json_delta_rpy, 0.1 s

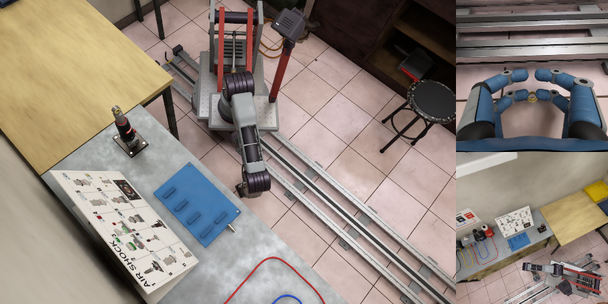R 451 205 31, -54 54 -64, 71 71 1, 8, tips 18 -12 131, 18 12 130, -18 13 131, -18 -13 131. Base. Camera 1178 -112 1907, -43 5 -90, 0 100 6

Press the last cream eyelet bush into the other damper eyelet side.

{"arm": {"position": {"x": 2.2, "y": -1.5, "z": -1.0}, "rotation": {"roll": -2.2, "pitch": -2.3, "yaw": 0.0}, "ring": {"ring_x": 0.0, "ring_y": 1.2, "ring_z": -0.4}}}
